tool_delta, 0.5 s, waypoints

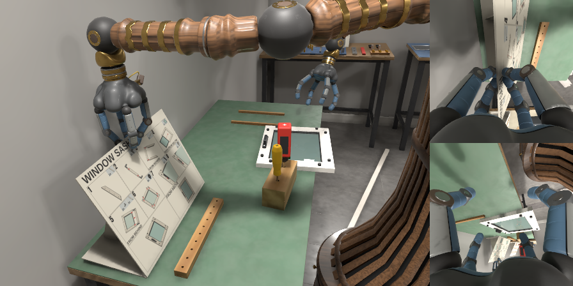R 441 558 1451, -36 85 -38, 10 -38 -92, 149, tips 0 -84 179, 85 0 179, 0 84 179, -84 0 179. L -256 391 787, 3 100 -1, 89 -2 45, 7, tips 0 14 177, 11 -1 178, 0 -13 178, -13 3 176. Base. Camera 653, -3 46 89, 100 6 0

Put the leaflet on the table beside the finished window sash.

R500500500500500500501t500500500i500500500m500500500r500500500 L452546469489489501493t500490494i481504488m501519488r513492492
